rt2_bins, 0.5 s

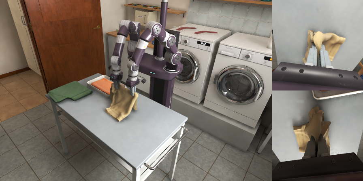R 404 -91 973, 0 0 -100, -100 2 0, 10. L 405 73 981, 0 0 -100, 100 -2 0, 10. Base. Camera 1287 791 1727, -67 -52 -54, -62 78 2

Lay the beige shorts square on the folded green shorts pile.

0 128 128 137 128 128 128 243 128 128 137 128 128 128 240 128 128 128
